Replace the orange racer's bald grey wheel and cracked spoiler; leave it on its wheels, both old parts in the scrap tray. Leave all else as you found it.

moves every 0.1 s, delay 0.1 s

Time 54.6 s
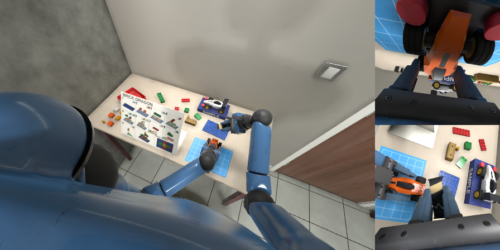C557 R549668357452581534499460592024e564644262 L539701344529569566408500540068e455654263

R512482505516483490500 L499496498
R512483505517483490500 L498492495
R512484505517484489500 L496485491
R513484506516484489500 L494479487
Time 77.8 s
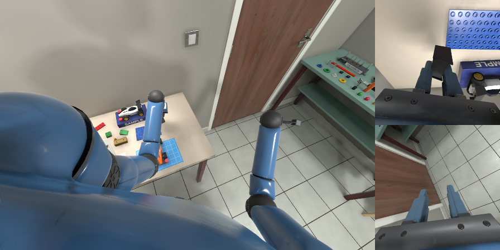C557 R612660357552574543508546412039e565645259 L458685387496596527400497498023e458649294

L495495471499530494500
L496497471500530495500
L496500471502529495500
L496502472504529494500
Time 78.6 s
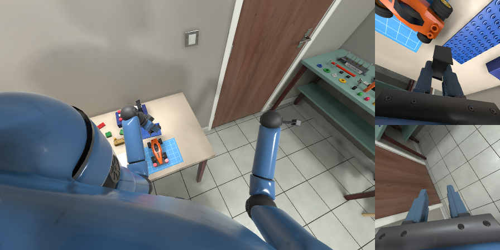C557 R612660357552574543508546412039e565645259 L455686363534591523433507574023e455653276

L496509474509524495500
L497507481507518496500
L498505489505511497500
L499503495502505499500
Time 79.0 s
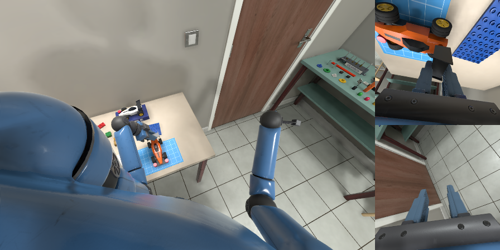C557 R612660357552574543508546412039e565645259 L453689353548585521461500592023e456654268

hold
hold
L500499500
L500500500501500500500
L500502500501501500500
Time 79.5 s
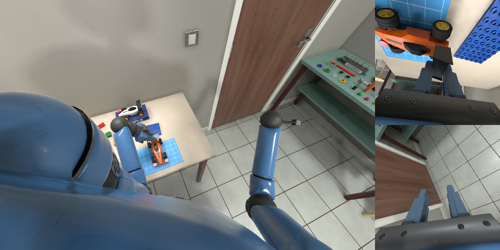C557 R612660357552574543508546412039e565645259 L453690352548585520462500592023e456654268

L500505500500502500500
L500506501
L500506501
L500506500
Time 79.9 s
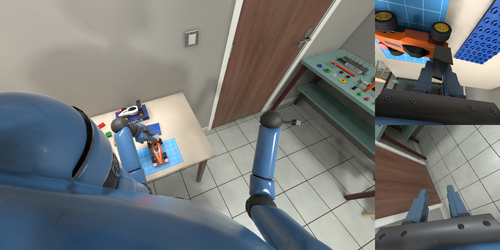C557 R612660357552574543508546412039e565645259 L453692352549585520464499593023e456654268

L500505499
L500504499
L500503500
L500504500
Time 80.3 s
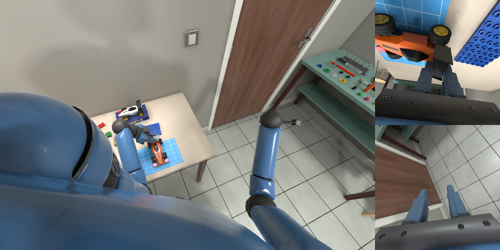C557 R612660357552574543508546412039e565645259 L453694352549585520464499593023e456654268

L500505499500500501500
L501508499
L501510499499499501500
L501512499498499502500
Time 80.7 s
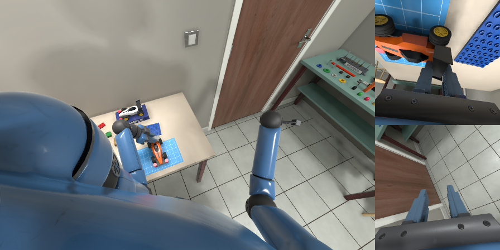C557 R612660357552574543508546412039e565645260 L453695353549585520464499593023e456654269

L501514499
L501514498498500501500
L501512498
L500508499498500500500
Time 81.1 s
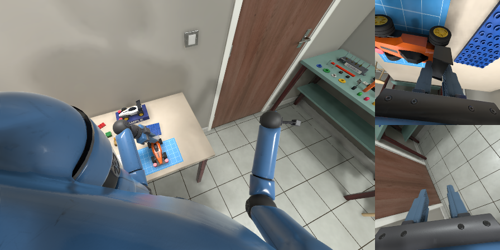C557 R612660358552574543508546412039e564645260 L453695353548585520463498593024e456654269

L500503500499500500500
L500499501
L500495501500500500500
L500495500
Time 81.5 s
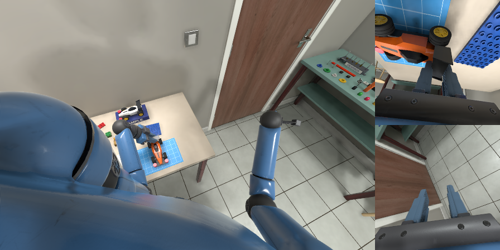C557 R612660357552574543508546412039e565645259 L453694352548585520463499593024e456654268

hold
hold
hold
hold
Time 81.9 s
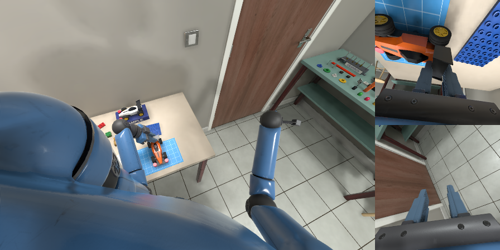C557 R612660357552574543508546412039e565645259 L453693352548585520463499593024e456654268

L500501500
L500503500500500500516
hold
hold
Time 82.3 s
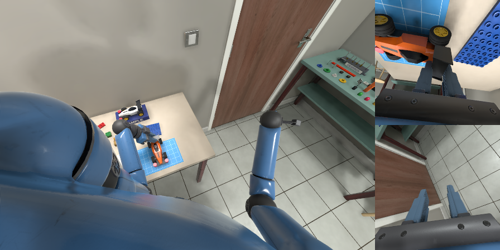C557 R612660357552574543508546412039e565645259 L453694352548585520463499593024e457654268

hold
hold
hold
hold
L499496499
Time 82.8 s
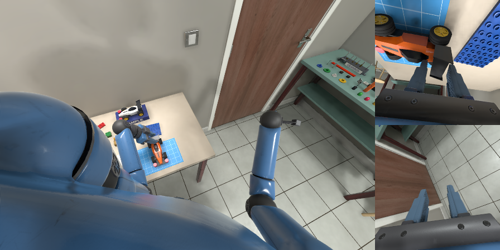C557 R612660357552574543508546412039e565645259 L453694352548585520463499593040e457654268

L497491498
L494483497
L491477497
L491473500502500500500
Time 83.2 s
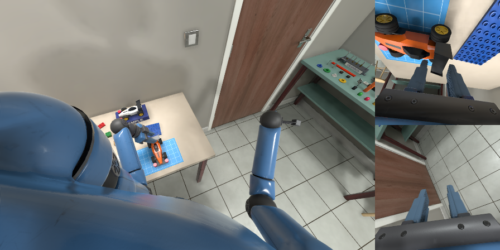C557 R612660357552574543508546412039e565645259 L452690352548585520463499593040e456654268

L493471504504501501500
L497469513508500502500
L501470520512500503500
L502477517511500502500
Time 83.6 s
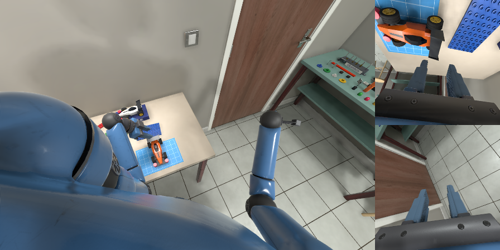C557 R612660357552574543508546412039e565645259 L449677354547584526463492593040e455654271

L501486511507500501500
L500493506504500501500
hold
hold
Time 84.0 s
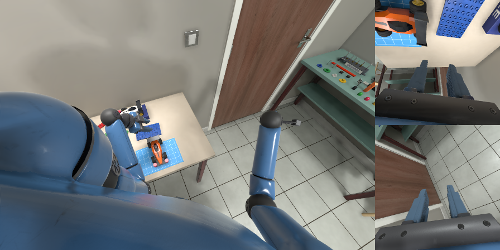C557 R612660357552574543508546412039e565645259 L449670360544582536464480591040e454654272

hold
hold
hold
hold
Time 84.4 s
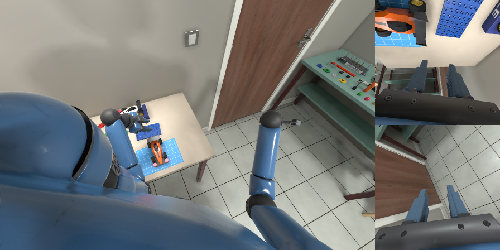C557 R612660357552574543508546412039e565645259 L449670360544582536464479591040e454654272

hold
hold
hold
hold
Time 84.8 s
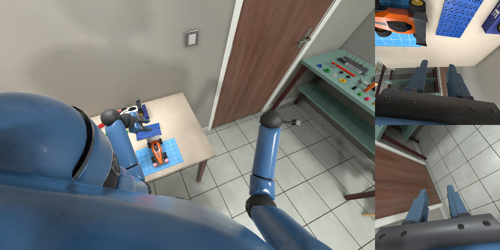C557 R612660357552574543508546412039e565645259 L449670360544582536464479591040e454654272

done
